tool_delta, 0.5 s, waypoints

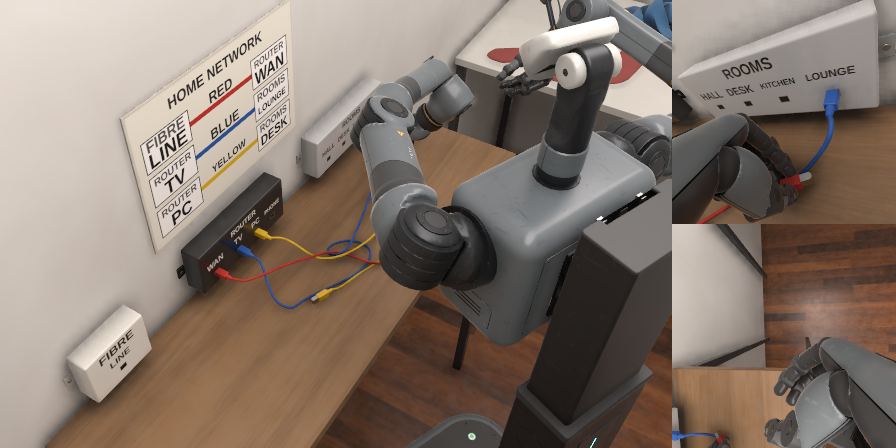R 386 906 1359, -87 46 -18, 40 87 28, 25, tips 17 26 123, 25 68 125, 6 67 124, -13 40 67. L 140 1058 1291, -3 98 20, 99 1 10, 5, tips 15 -38 123, 25 -59 126, 6 -61 124, -13 -40 61. Base. Camera 1077, 0 71 71, 100 0 0

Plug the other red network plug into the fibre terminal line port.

R501501500500500500501t500500500i500500500m500500500r500500499 L496503496499500500495t505476490i499516494m500512495r500499496
